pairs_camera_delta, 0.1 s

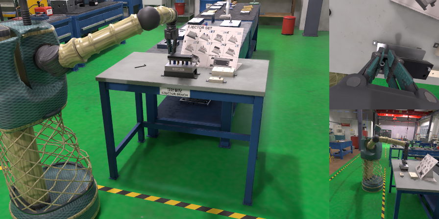R 50 -389 2121, 5 88 48, 90 17 -40, 12. Base. Camera 706, -3 -90 -42

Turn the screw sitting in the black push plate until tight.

position x=+5 y=+1 z=-3 rotation rx=+0.2 ry=+23.2 rz=+10.7 grip=-12 | base forward=+0 left=+0 turn_left=+0.0
